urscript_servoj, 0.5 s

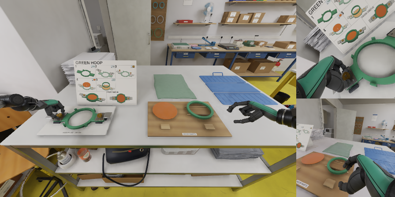R joints 81 101 -100 102 154 -29 -40, 433 -413 121, 21 58 -79, 97 0 26, 44, tips 15 17 124, 24 76 125, 6 76 125, -10 41 66, -21 39 60. L joints 68 80 -83 79 95 -38 -10, 507 515 44, 1 0 -100, -100 9 -1, 10, tips 12 -30 124, 19 -65 125, 7 -44 70, -10 -42 62, -21 -41 56. Torso joints 425. Base. Head 0 38. Camera 88 -1 497, 78 0 -62, 0 -100 0
servoj([1.4083, 1.7626, -1.7477, 1.7757, 2.6944, -0.5115, -0.6981]) # right
rq_move(138) # right
set_thumb([0.015, 0.017, 0.124]) # right
set_index([0.024, 0.076, 0.125]) # right
set_middle([0.006, 0.076, 0.125]) # right
set_ring([-0.010, 0.041, 0.066]) # right
set_little([-0.021, 0.039, 0.060]) # right
servoj([1.1848, 1.3952, -1.4406, 1.3776, 1.6588, -0.6580, -0.1703]) # left
rq_move(229) # left
set_thumb([0.012, -0.030, 0.124]) # left
set_index([0.019, -0.065, 0.125]) # left
set_middle([0.007, -0.044, 0.070]) # left
set_ring([-0.010, -0.042, 0.062]) # left
set_little([-0.021, -0.041, 0.056]) # left
set_torso([0.425])
set_base([0.000, 0.000, 0.0000])
set_head([-0.0012, 0.6637])

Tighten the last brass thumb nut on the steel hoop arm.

servoj([1.4071, 1.7601, -1.7459, 1.7755, 2.6909, -0.5097, -0.6938]) # right
set_thumb([0.014, 0.017, 0.124]) # right
set_index([0.024, 0.077, 0.125]) # right
set_ring([-0.010, 0.040, 0.066]) # right
set_little([-0.021, 0.039, 0.059]) # right
servoj([1.1840, 1.3909, -1.4405, 1.3689, 1.6641, -0.6587, -0.1784]) # left
rq_move(255) # left
set_thumb([0.005, -0.044, 0.122]) # left
set_index([0.026, -0.051, 0.122]) # left
set_ring([-0.010, -0.042, 0.061]) # left
